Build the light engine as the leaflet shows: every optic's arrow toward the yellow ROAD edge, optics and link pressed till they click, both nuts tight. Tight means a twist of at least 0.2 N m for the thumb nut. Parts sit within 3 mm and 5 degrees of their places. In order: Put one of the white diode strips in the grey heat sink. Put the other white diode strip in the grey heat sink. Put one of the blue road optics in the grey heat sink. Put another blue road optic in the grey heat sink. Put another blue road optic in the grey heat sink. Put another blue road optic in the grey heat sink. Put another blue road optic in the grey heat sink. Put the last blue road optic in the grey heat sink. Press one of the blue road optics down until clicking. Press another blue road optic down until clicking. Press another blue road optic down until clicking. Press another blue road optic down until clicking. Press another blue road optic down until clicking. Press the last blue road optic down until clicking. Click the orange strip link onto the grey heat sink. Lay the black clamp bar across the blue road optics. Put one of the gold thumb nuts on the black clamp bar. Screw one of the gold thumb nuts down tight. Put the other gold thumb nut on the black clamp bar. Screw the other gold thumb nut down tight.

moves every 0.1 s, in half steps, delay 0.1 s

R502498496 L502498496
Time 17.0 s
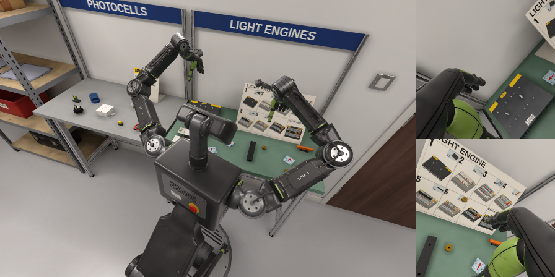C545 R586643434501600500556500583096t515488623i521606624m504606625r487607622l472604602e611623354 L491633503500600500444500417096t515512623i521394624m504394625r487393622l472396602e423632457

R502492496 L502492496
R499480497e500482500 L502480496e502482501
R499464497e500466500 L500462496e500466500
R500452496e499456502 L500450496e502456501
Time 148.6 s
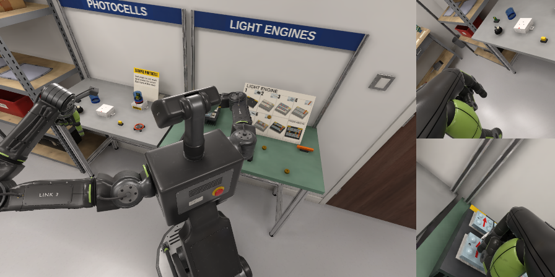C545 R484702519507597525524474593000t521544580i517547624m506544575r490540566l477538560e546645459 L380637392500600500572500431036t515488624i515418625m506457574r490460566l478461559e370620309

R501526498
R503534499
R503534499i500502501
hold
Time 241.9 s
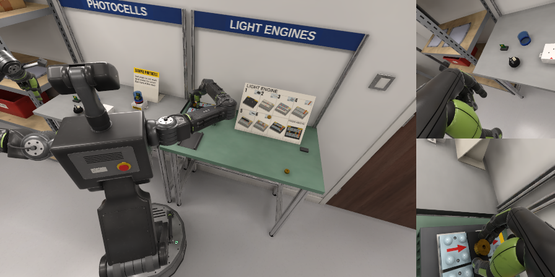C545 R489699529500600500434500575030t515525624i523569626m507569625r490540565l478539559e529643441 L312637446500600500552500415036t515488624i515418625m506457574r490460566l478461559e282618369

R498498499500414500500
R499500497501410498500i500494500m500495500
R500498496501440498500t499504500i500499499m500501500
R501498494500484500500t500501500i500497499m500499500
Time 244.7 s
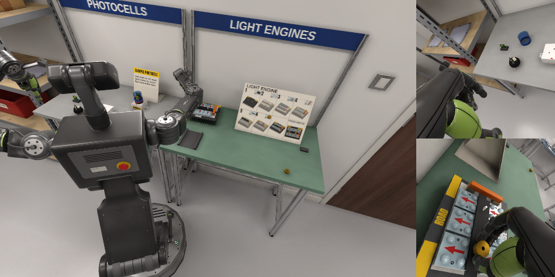C545 R488700529501600501587500451019t517529624i524563625m507563625r490543556l478542551e490646469 L312637447500600500552500415036t515488624i515418625m506457574r490460566l478461559e282618369

hold
R502498494499502502500t499508498i499497499m500498499
R502498494499508502500t500501500i500499500m500499500
R502498496500490500500t500498500i500502500m500502500e504494500
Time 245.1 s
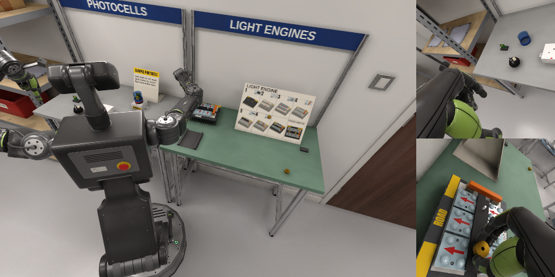C545 R488700529500600501587500450020t517528624i524563625m507563625r490543556l478542551e489646469 L312637446500600500552500415036t515488624i515418625m506457574r490460566l478461559e282618369

R502498496500448500500t500497500i500504500m500505500e545490487
R502498496500414500500t499497500i500504500
R503498497500400500500
R503498499500398500500t499500500i500503500r500499501l500499501e582482455
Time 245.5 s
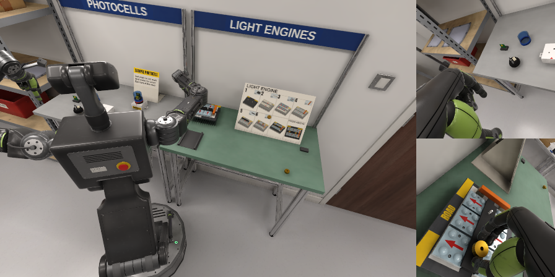C545 R488700528501600500600499490028t517525624i525567625m507567625r490543556l478542551e503644464 L312637446500600500552500415036t515488624i515418625m506457574r490460566l478461559e282618369

R500498500500398500500t499500500m500501501r500497503
R500498500500396500500i499501500r500498506l501498505
R501496498499396502500l500499504
R502496496499398502500m499501500r500500503l500499503e565492439
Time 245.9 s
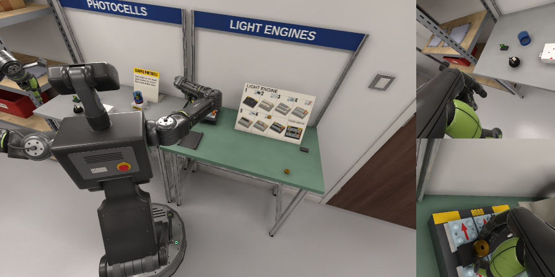C545 R488700529501600500577499563030t516524624i524569625m507569625r490540560l479540554e519641452 L312637446500600500552500415036t515488624i515418625m506457574r490460566l478461559e282619369

R501498498502398501500r500500502l501498503
R501498498502400501500t499505500i500495500m500494500r500500504l501499504
R501498498502410501500i500499500m500495500r500500504
R503496499501420503500t500505500m500499500
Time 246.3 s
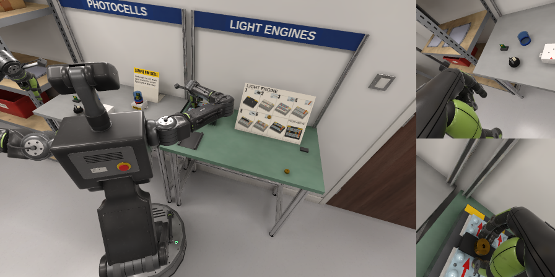C545 R489700528501600500512500599027t515526624i524569626m506567626r490540564l479538558e529641441 L312637446500600500552500415036t515488624i515418625m506457574r490460566l478461559e282618369

R501496498499444502500t500505500
R498496499501480503500t500504500m500502499
R496496498501520503500t500504500
R499496497500556500500t500502499i500497499m500497499
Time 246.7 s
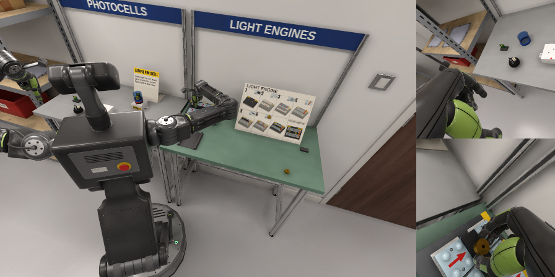C545 R489700528500600500480500598023t515531625i524569626m506568626r490540566l479539559e531641439 L313637446500600500552500415036t515488624i515418625m506457574r490460566l478461559e282618369

R498498499500578500500t501506498i499495499m500494499r500500498l500501499
R500498500500592500500t502511496i499492498m500491498r500500497l501500497
R500498500500598500500t502513496e455500555
R500498500500600500500t502513496r500500497l501500497
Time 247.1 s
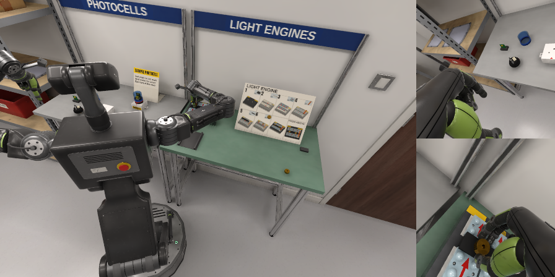C545 R488700528500600500533500594020t515532624i524568625m506566625r490540564l479539558e527642444 L312637446500600500553500415036t515488624i515418625m506457574r490460566l478461559e282618369

R503496499500600500500r500500497l501500497
R503498499500600500500
R503498499500600500500r500500497l500500498e422504560
R503498497498600499500
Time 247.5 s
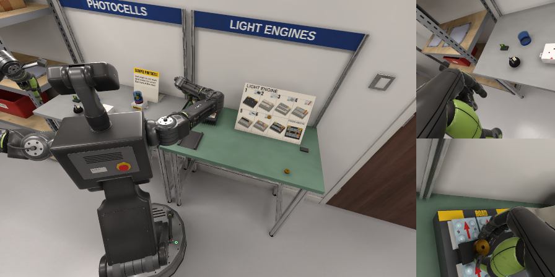C545 R488700529499600501588500547019t515531624i524566625m506565625r490540561l480539555e514643457 L312637446500600500553500415036t515488624i515418625m506457574r490460566l478461559e282619369

R505498498498600499500t502514496m500495498r500501497l500501498
R505500498500600500500
R504500495500592500500
R505500493498556499500r499501499l500501499
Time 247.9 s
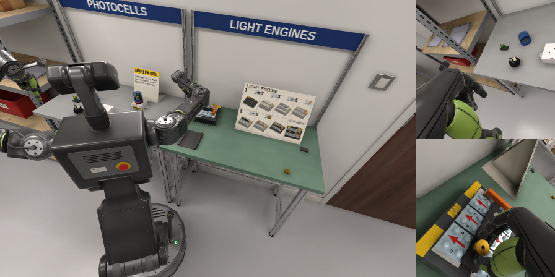C545 R488700529500600501594500466020t515531624i524566625m506565625r490541558l479540552e492646469 L312637446500600500553500415036t515488624i515418625m506457574r490460566l478461559e282619369

hold
R505500493500502500500
Rm499496499r500501499l500501499
hold
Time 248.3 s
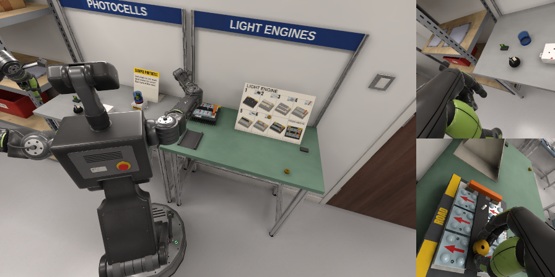C545 R488700529501600501587500451020t515531624i524566625m506564625r490541557l479541552e490646469 L312637446500600500552500415036t515488624i515418625m506457574r490460566l478461559e282619369

Rt501511497i499497499m500498499
Rt500503499i500499500m501500500l500499500
Rt500499500i500501500m501502500r500499501l500499501
Rt500497500i500504500m500504500
Rt500496500i500505500m500505500
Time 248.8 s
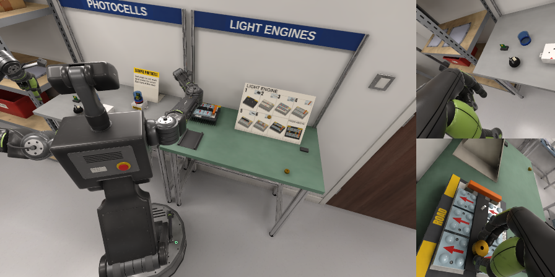C545 R488700529501600501587500451023t515528625i524566625m507565625r490541557l478541551e490646469 L312637446500600500552500415036t515488624i515418625m506457574r490460566l478461559e282619369

Ri500503500
R503500499i500499500
Ri500498500
R501498498500492500500i500499500
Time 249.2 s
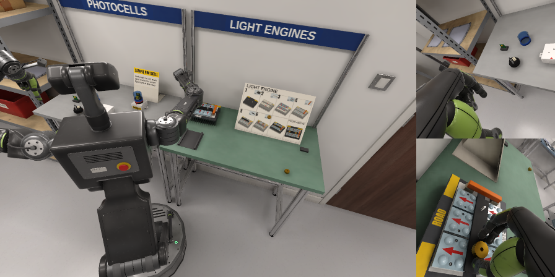C545 R488700529501600500587500451030t515524625i524569625m507569625r490541557l478541552e490646469 L312637446500600500552500415036t515488624i515418625m506457574r490460566l478461559e282619369

R501496498499460497500e529492493
R501496498499428493500t500499500r500500502l501500502
R501496498498416490500i500501500l501499504
R499496497499416491500m500501500r500499506l500499503e564486468
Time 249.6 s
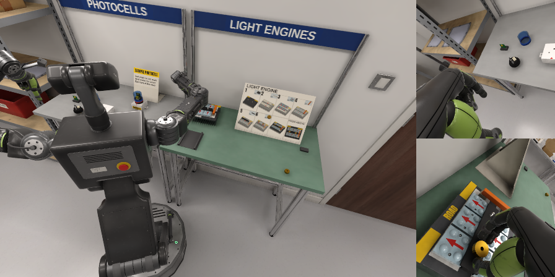C545 R488700529504600500599496486030t515524625i524569625m507569625r490541558l478541553e497645467 L312637446500600500552500415036t515488624i515418625m506457574r490460566l478461559e282618369

R499496497501414492500l500499505
R500498496501422492500t500506500i499496501m500496501r500500506l500499505
R500498496502454496500r500500504
Rt500506500i500495500
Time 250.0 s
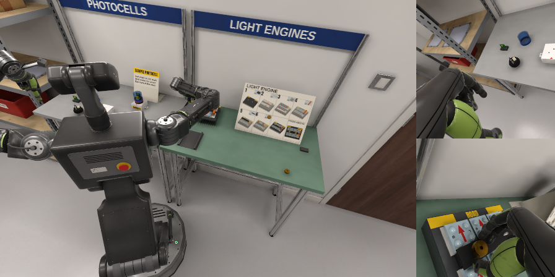C545 R488699528510599505589489543027t515526625i524568626m507568625r490540565l478539559e511643459 L312637446500600500552500415036t515488624i515418625m506457574r490460566l478461559e282619369

R498498499500500500500t500505500i500493500m500494500
Rt500500499i500498499m500494499
Rm500494499
Rt501508498i499494498m499497498r500500499
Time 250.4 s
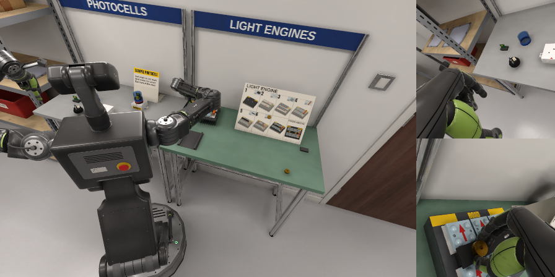C545 R489699528510599505589489545022t515528624i524566626m507563626r490540566l478539560e512642458 L312637446500600500552500415036t515488624i515418625m506457574r490460566l478461559e282618369

Rt502518495i499489497m499494497r500500497l501501498
Rt503526492i498485496m499490495
Rt502519494i498488497m500493497r500500497l501501497
R500498500500504500500t502519494i498487496r500500497l501500497
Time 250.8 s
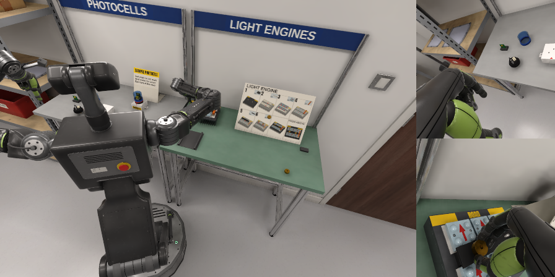C545 R488699528510599505589489545018t515531624i524565626m506561625r490540564l479540558e512642458 L312637446500600500552500415036t515488624i515418625m506457574r490460566l478461559e282618369

R500498500500522500500t502521493i498485496m500493497r500500497
R499498502500538500500t503522493m500492497r500500497l500500498e464502524
R499498502500546500500t504525491i497485495m500491496r500500497l500500498
R500498500500548500500t506525491l500500498
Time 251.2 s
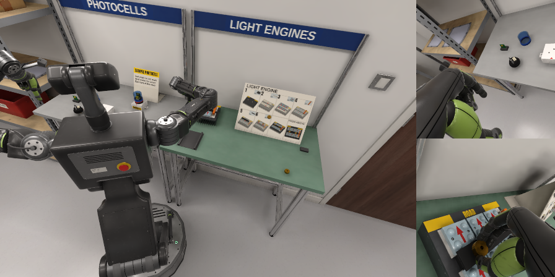C545 R488699529510599503596489527017t512531624i525564626m506562625r490540560l479540555e508643461 L312637446500600500553500415036t515488624i515418625m506457574r490460566l478461559e282618369

R500498500502548501500t508525491r500501497l500501498
R502498501502548501500l500501498
R503498499500550500500t510522493i497488496l500501498
R503500499500550500500t511525491i497487495m499490495r499501499e444502524
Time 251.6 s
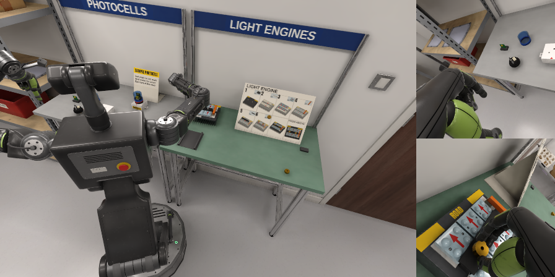C545 R488699529510599499599490486017t510531624i524563625m507562625r490541557l478541552e495645467 L312637446500600500552500415036t515488624i515418625m506457574r490460566l478461559e282618369

R502500501500548500500t512525491i497487496l500501499
R504498500501542498500m499490496r499501499e443496521
R504498500501526498500t513525491r500502499
hold
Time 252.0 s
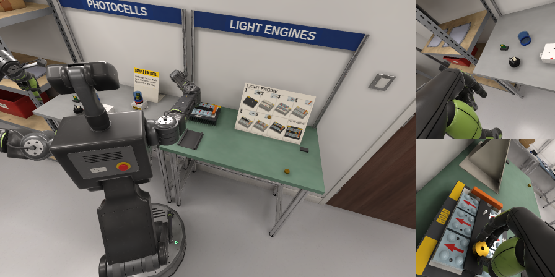C545 R488699529510599496591489460017t509531624i524563626m506562625r490542556l478542551e487645470 L312637446500600500552500415036t515488624i515418625m506457574r490460566l478461559e282618369

hold
Rt514524492
Rt507512497i499494498m500495498
Rt500500499i500501500m500501500
Rt500498500i500503500m500503500
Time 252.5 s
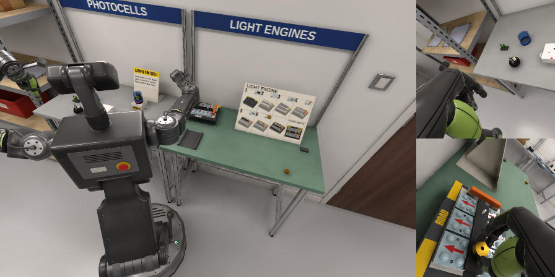C545 R488699529510599496590489458018t508530624i524563626m506563625r490543556l478542551e485645471 L312637446500600500552500415036t515488624i515418625m506457574r490460566l478461559e282618369

Rt501496500i500505500m500504500
Rt504493501i500508500m500508500r500498502l500499502
Rt506493501i500505500m500506500r500497504l501498503
Rt507495500r500498506l501498506
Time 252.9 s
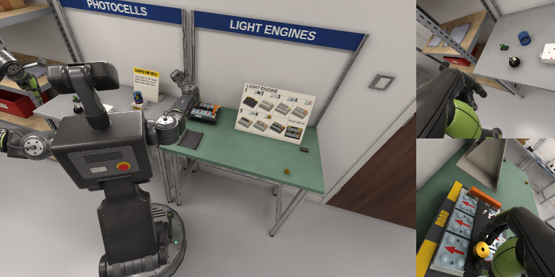C545 R489700529510599496590489458032t511523624i524571626m506570625r490541558l478541553e485645471 L312637446500600500552500415036t515488624i515418625m506457574r490460566l478461559e282618369

Rt504499500l500499503
R500498496500482500500t502501500l500500502
R499498493500450500500r500500502l500500502
R501498494500430500500t500501500r500500502
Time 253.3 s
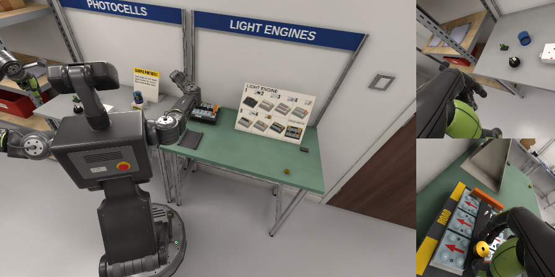C545 R488700529511599497594489468034t515522624i524571626m506571625r490541562l478540556e487644470 L312637446500600500552500415036t515488624i515418625m506457574r490460566l478461559e282618369

R502496494499418502500r500500502e582480466
R502496496500414500500t500505500i499494500m500496500r500500503l501500502
R501498494500444500500
Rt500505500i500494500m500495500
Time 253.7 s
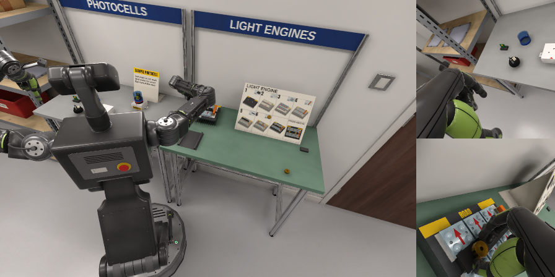C545 R489699528511599503596489526029t515525624i524568626m506569625r490540565l479539559e505641463 L312637446500600500553500415036t515488624i515418625m506457574r490460566l478461559e282619369

Rt500504500i500494500m500495500
R497498501500500500500t500499500i500499499
Rt500499500m500495500
Rm500495500
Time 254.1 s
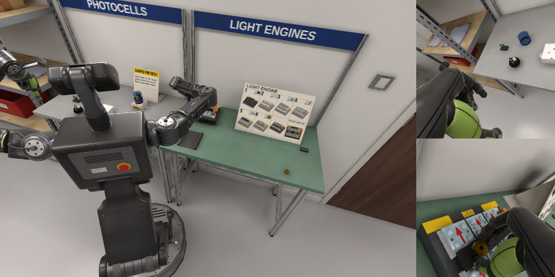C545 R488699529510599504595489529023t515527625i524566626m506563625r490540566l479539559e507641461 L312637446500600500552500415036t515488624i515418625m506457574r490460566l478461559e282619369

Rt500502500i500499500m500501500
Rt501510498i499495499m500497498r500500499l500500499
R499498497t502516496i499491498m500494497r500500497l500500497
R501498498500504500500t502517495i499490498m499492497
R500498500500520500500t502516495i499490497m499492497r500500497
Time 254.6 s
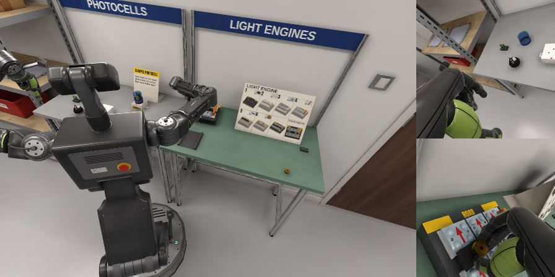C545 R488699528510599504595489529019t515529624i524565625m506562625r490540564l479539558e507641462 L312637446500600500552500415036t515488624i515418625m506457574r490460566l478461559e282619369

R500498500500538500500i498490497r500500497l501501498
R500498500500548500500t504517495i498490497m500492497l501501498
R500498500500550500500r500500497l501501498
R502498501500548500500t508519494i498489497m500491496r500500497l500500498
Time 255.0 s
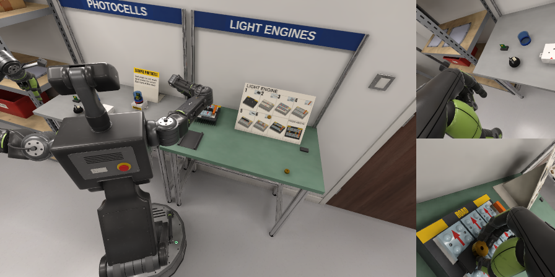C545 R488699529511599500599489501018t510530624i524563625m506562625r490540561l479540555e498643466 L312637446500600500553500415036t515488624i515418625m506457574r490460566l478461559e282619369

R503500499500548500500t510522493i498489496m500489495l500500498e448506519
R503500497500548500500t511523492i497489496m499488494r500501497l500500498
R503498499502546501500t511523492m499489495l500501498
R502498501502528501500i497488496
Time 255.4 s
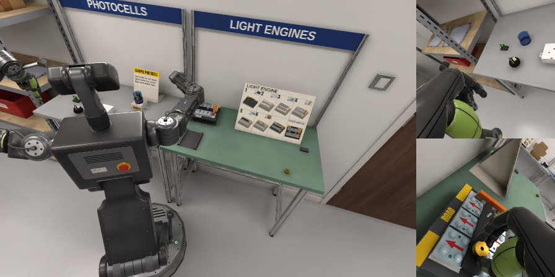C545 R488700529510599497595490470016t510530623i524563625m506560624r490540558l479540553e490644469 L312637446500600500552500415036t515488624i515418625m506457574r490460566l478461559e282619369

R504498500501510498500
R504498500t514522493r499501499l500501499
hold
Rt512517495i498490497m500493497
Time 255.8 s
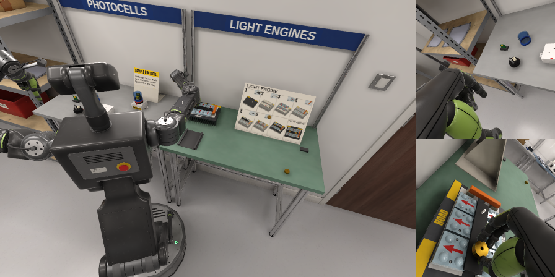C545 R488700529510599496590489458016t509531623i524563625m505560624r490542556l478542551e485645471 L312637446500600500552500415036t515488624i515418625m506457574r490460566l478461559e282619369

Rt504506499i499497499m500498499r501500500l500499500
Rt500499500i500501500m500501500r501499501l500499501
Rt500497500i500503500m500503500
Rt501495500i500505500m500505500
Rt505491500i500509500m500511500r500499504l500500501
